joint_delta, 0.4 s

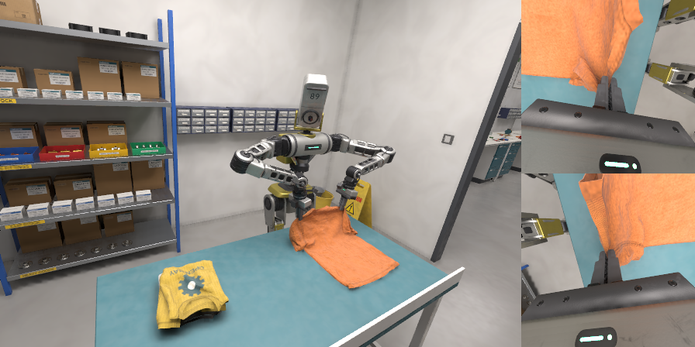R joints 87 63 -111 135 76 -65 -23, 290 -182 931, -2 17 -98, 99 11 0, 2. L joints 85 45 -109 132 73 -66 -7, 291 105 931, -1 -17 -98, -99 11 -1, 2. Torso joints 482. Base. Camera 1144 -948 1555, -80 49 -34, 49 87 8

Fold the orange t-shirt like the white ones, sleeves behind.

R434510460534362536530498 L440499456530375520533498 B500500500
